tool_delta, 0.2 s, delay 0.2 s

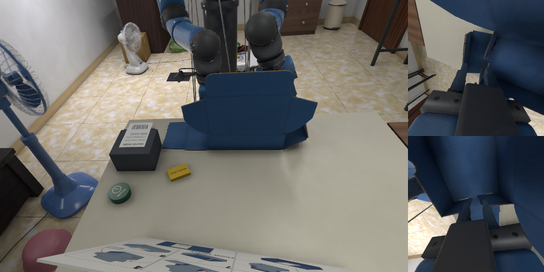R -12 443 603, 1 100 -1, -11 -1 -99, 30. L 207 393 588, 38 92 -3, -92 38 7, 41. Base. Camera 1323, -5 65 75, 100 8 0

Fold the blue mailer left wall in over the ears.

R496498513502499500503 L502452503461500500530 B500500500
